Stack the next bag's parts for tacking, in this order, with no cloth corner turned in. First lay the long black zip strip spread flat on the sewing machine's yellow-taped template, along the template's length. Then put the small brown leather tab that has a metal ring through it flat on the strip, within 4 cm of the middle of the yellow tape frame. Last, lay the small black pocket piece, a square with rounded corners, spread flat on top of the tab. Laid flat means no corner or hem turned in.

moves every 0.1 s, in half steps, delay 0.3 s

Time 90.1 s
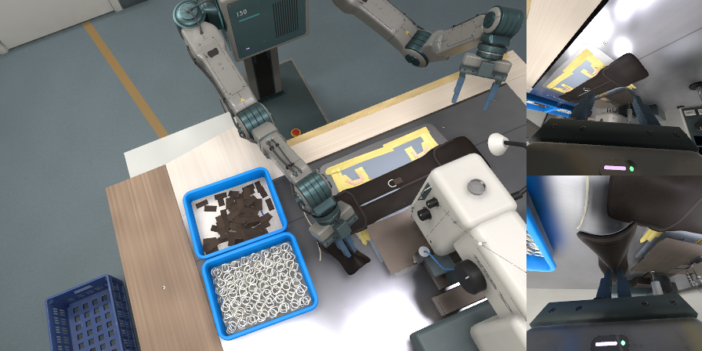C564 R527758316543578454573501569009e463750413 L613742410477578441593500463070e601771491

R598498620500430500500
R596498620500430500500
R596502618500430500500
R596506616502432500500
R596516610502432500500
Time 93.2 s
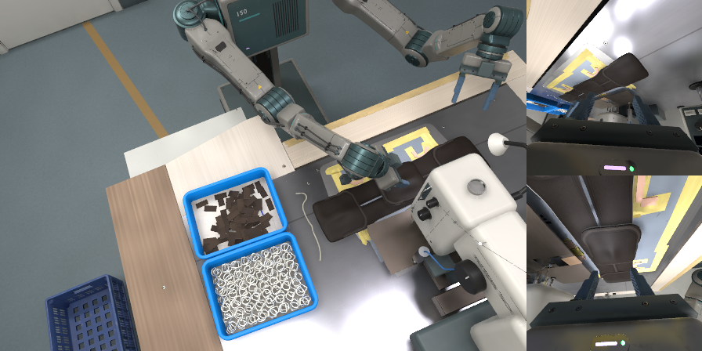C564 R562756367559578518470500595058e478748423 L613742410477578441593500463070e601771491

R418454490
R446470493
hold
R488492500500500500500
hold
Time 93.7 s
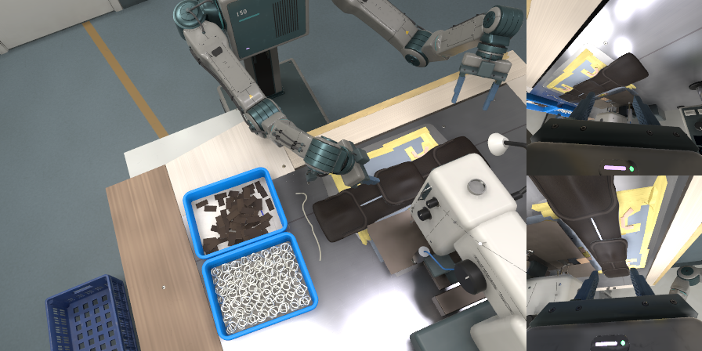C564 R541744364561577517472500596058e470754418 L613742410477578441593500463070e601771491

hold
hold
hold
hold
hold
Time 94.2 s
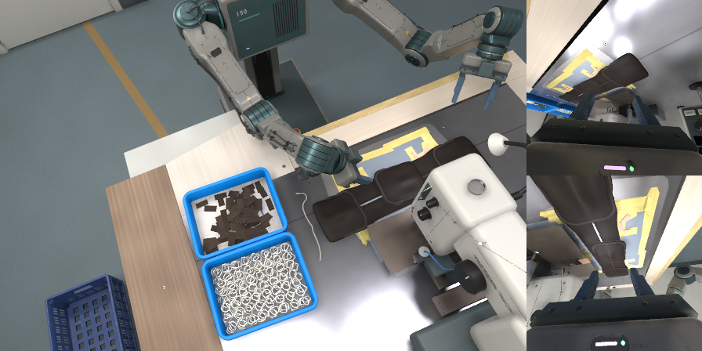C564 R538742364561577518472500596058e468754417 L613742410477578441593500463070e601771491

hold
hold
hold
hold
hold
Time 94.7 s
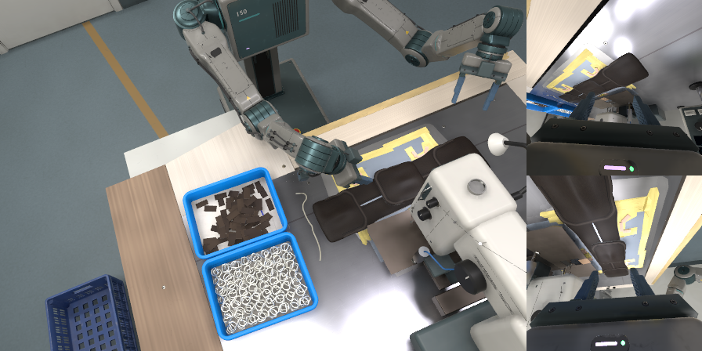C564 R538742364561577518472500596058e468754417 L613742410477578441593500463070e601771491

hold
hold
hold
hold
hold
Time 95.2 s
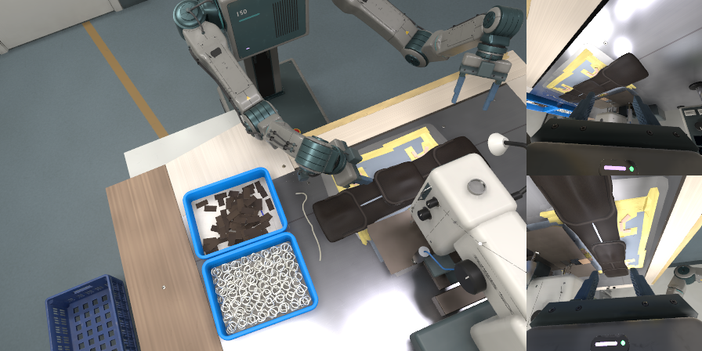C564 R538742364561577518472500596058e468754417 L613742410477578441593500463070e601771491

done
